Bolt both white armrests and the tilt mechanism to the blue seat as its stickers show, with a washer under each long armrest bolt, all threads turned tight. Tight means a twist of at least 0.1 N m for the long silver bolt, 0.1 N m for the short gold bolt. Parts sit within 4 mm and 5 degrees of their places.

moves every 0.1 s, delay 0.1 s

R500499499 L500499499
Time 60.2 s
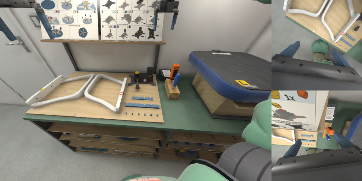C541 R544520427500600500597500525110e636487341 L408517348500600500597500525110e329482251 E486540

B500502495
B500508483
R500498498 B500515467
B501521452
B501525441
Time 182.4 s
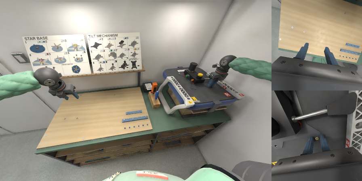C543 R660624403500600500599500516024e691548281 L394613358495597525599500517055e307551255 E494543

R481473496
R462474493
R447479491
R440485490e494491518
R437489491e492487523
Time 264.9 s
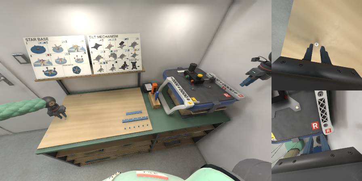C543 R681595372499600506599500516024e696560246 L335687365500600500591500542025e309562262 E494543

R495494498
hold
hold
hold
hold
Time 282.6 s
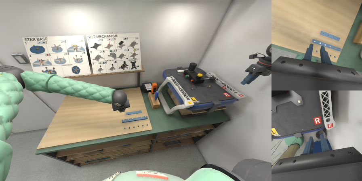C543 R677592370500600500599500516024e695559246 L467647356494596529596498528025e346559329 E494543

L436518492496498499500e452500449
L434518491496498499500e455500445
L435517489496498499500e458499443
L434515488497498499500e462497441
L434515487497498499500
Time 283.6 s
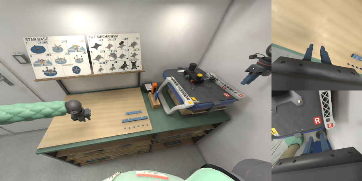C543 R678592371500600500599500516024e696559247 L397666345497599514594498535025e308558263 E494543

L435515485497499500500e491499454
L434515485497499500500e493498457
L434515485497498499500
L435515486497498499500
L433516485497498499500
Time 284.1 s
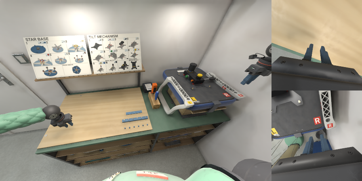C543 R678592371500600500599500516024e696559248 L362675337498600508592499538025e305557238 E494543

L435515485497499500500
L434515486497499500500
L436514486497498499500
L441513487497498499500
L449512489498499500500
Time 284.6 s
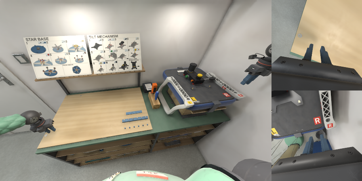C543 R679592371500600500599500516024e696559248 L327683330500600502591499541025e305557227 E494543

L465507492
L485502496
hold
L501499500
hold
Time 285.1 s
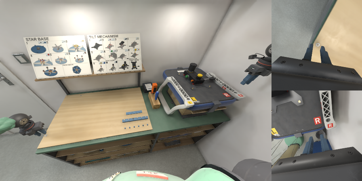C543 R679592371500600500599499516024e696559248 L315686328500600500591500541025e305557225 E494543

L500499499
hold
L501499500
L501499501
hold
hold
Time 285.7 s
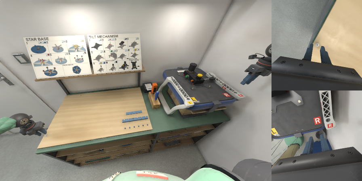C543 R679592371500600500599500516024e696559248 L315686328500600500591500541025e305557226 E494543

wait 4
L501507500
L502515501
L502516501
L501512500
L500508499
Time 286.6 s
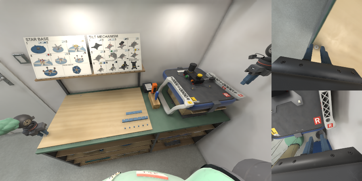C543 R679592372500600500599500516024e696559248 L316692329500600500591500541025e305559231 E494543

L500505498
L500504498
L500505499
hold
hold
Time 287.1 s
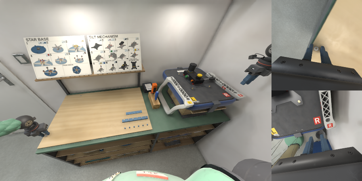C543 R678592372500600500599500516024e696559249 L315694329500600500591500541025e304559232 E494543

L500506499500500500475
hold
hold
L500505498500500500500
hold
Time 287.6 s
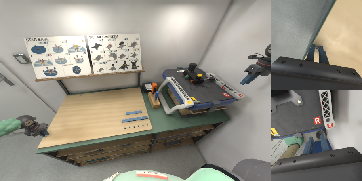C543 R678592372500600500599500516024e696559249 L315694329500600500591500541014e304559232 E494543

hold
hold
L499505498
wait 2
L501495498
L505485499
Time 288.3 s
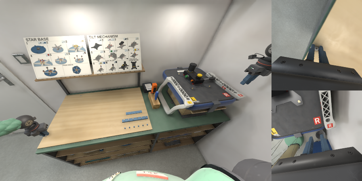C543 R678592372500600500599500516024e696559248 L316693329500600500591500541014e305559231 E494543

L519482503500501500500
L534486506500502500500
L542491508500502500500
L544494508500502500500
L543496508500502500500
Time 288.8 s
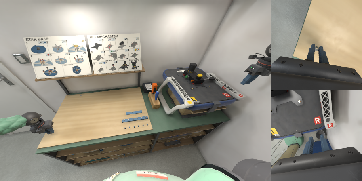C543 R679592372500600500599500516024e696559248 L333687332499600500592501539014e305559233 E494543

L544497508500502499500e500500525
L544497508500502499500
L543496508500502500500
L543497507500502500500
L544497508500502500500
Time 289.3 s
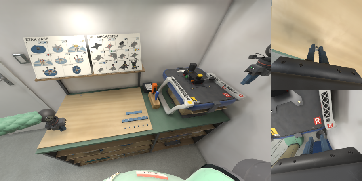C543 R679592371500600500599500516024e696559248 L357686337499600500594501535014e306560246 E494543

L543497508500502499500
L543497508500502499500
L544498507500502500500e507504537
L544498508500502500500e509503541
L544497508500502499500
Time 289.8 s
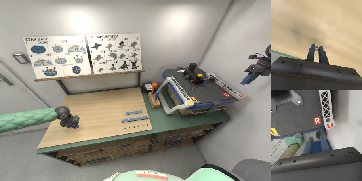C543 R678592371500600500599500516024e696559248 L381685341500600500595501531014e309563263 E494543

L543497508500502499500
L543497508501502500500
L543498507501502500500e515507541
L544498508500502500500e518508544
L543497508500502500500e519507543
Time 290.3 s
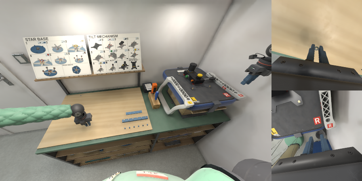C543 R678592371500600500599500516024e696559247 L405683346500600500596500528014e315566283 E494543

L543497507500502499500e521509541
L544497508500503499500e522509541
L543497508e524508541
L542497508500502500500e526510540
L542498508500502500500e527510539
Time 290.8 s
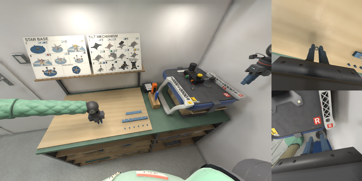C543 R678592371500600500599500516024e695559247 L428683351500600499597500524014e326571303 E494543

L544498508501502499500e531510540
L544497508501502499500e531508538
L544498507500502500500e533509538
L542499507500502500500e535510536
L543499508500502500500e535511534
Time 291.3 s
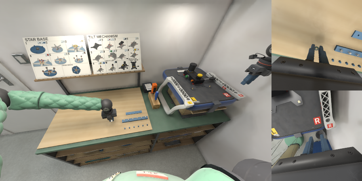C543 R678592371500600500599500516024e695559247 L452682355500600500598500520014e342575322 E494543

L544499508500502500500e537509534
L542500507500502500500
L535504506501502499500
L526508504501502499500
L514506502
